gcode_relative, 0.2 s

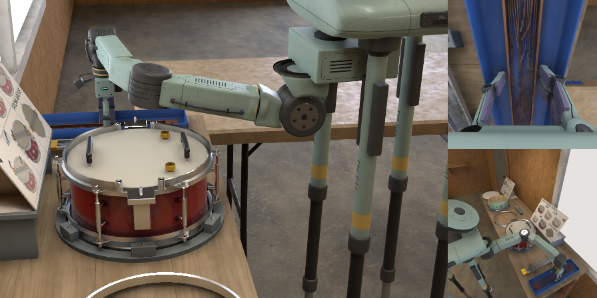R 648 -430 842, 0 0 -100, -11 -99 0, 62. Base. Camera 825 1581 1658, -23 -88 -41, -97 25 1

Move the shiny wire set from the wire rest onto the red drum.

G91 G1 X0.0 Y0.0 Z0.0 A0.0 B0.0 C0.0 S68.5
